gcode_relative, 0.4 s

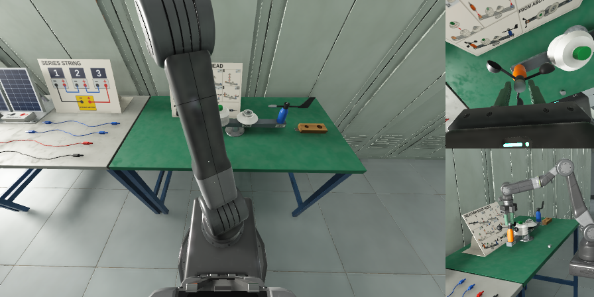R 543 171 194, 0 0 -100, -35 -94 0, 37. Base. Head 0 50. Camera -92 1 588, 64 0 -77, 0 -100 0

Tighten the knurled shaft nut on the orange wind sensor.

G91 G1 X-0.1 Y-0.6 Z-0.3 A0.3 B0.0 C50.8 S36.7
